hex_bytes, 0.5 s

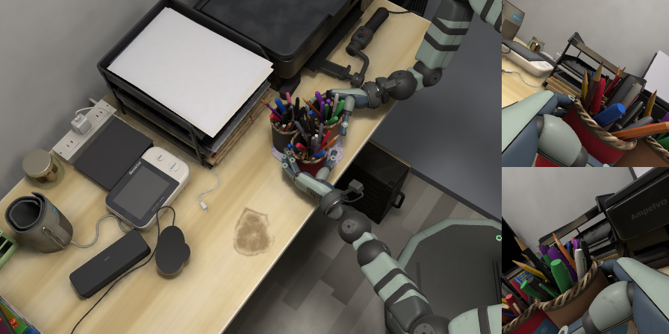R 94 1112 655, -59 13 -80, -80 -1 60, 81, tips 12 -14 102, 17 90 103, 3 90 105, -10 91 102. L 58 1115 575, 7 9 99, 100 0 -7, 81, tips 12 14 101, 18 -93 103, 3 -93 104, -10 -93 101. Camera 1192, -6 90 44, 100 7 0

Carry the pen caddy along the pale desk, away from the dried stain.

9C18075098008008000007F97AC7CD80386C7BC8008787BC7FF86F7B69E280B5248008008000007E884A7D27FD7977C88007B67D27FF7B97C8
